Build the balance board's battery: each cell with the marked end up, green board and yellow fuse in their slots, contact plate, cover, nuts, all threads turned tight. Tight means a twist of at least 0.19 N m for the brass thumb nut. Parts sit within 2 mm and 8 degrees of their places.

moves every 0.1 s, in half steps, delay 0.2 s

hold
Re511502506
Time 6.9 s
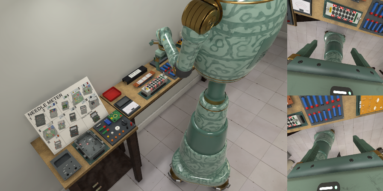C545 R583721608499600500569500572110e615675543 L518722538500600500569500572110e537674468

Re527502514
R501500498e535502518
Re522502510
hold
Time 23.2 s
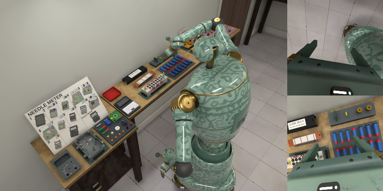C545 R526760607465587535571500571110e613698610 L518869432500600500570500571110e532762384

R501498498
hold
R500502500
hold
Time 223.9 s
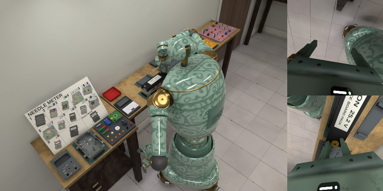C545 R519771580500600500400500494032e576723624 L488872443500600500570500571110e503765395

R500498500500382500500
R501498498498382499500
R501498498498384499500
R498498499497384500500
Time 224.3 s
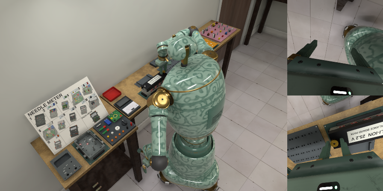C545 R519771580500600500442500419032e576717624 L488872443500600500570500571110e503765395

R500500497497384500500
R501500498500384500500
R501498498500382500500
R501498498498384499500
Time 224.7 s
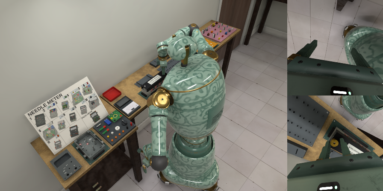C545 R519771579500600500526500404032e576712624 L488872443500600500570500571110e503765395

R503500500498382499500
R503500500498384499500
R502498501498384499500
R502498501498384499500
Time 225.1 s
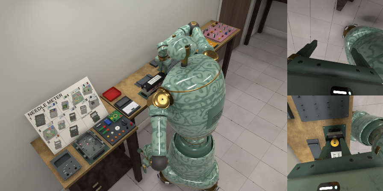C545 R519771579500600500591500460032e576708623 L488872443500600500570500571110e503765395

R502498501497382500500
R503500500498392499500
R500500500500432500500
R501498498
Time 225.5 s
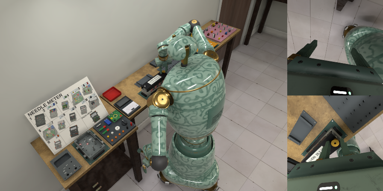C545 R520771579500600500590500543032e576704622 L488872443500600500570500571110e503765395

hold
R500500500500500500500
R500500500
hold
R500498500500500500469
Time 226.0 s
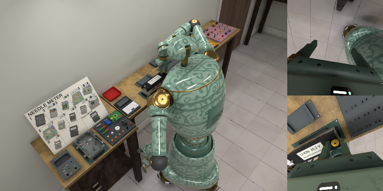C545 R520771579500600500585500552032e576703622 L488872443500600500570500571110e503765395

hold
hold
hold
R500500500500510500500
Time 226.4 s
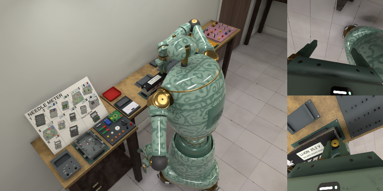C545 R520771579500600500585500552023e576703622 L488872443500600500570500571110e503765395

R498500499500550500500
R498500499502592501500
R498500499502612501500
R498500499502618501500
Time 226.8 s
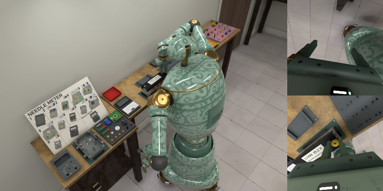C545 R520771579500600500598500519023e576705622 L488872443500600500570500571110e503765395

R498500499502618501500
R498500499502618501500
R498500499502618501500
R498500499502616501500
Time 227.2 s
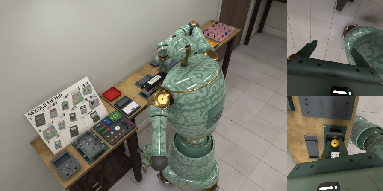C545 R519771579500600500583500444023e576708623 L488872443500600500570500571110e503765395

R500500500502616501500e500516503
R500500500502618501500
R501500498502616501500
R501500498502616501500
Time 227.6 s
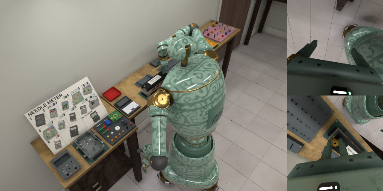C545 R519771580500600500509499400022e576713624 L488872443500600500570500571110e503765395

R500500497503618500500
R500500497503618500500
R500500497502616501500
R501500496502616501500
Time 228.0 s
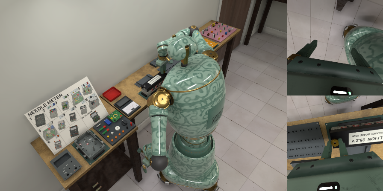C545 R519771580500600500429500430022e576718624 L488872443500600500570500571110e503765395

R501500496502616501500
R499500494502620501500
R498500496500620500500
R498500499500618500500
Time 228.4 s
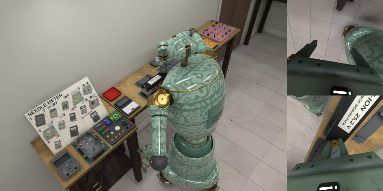C545 R520771580500600500400500510024e576723625 L488872443500600500570500571110e503765395

R500500500502618501500
R500500497502610501500
R501500498500570500500
R501500498500526500500
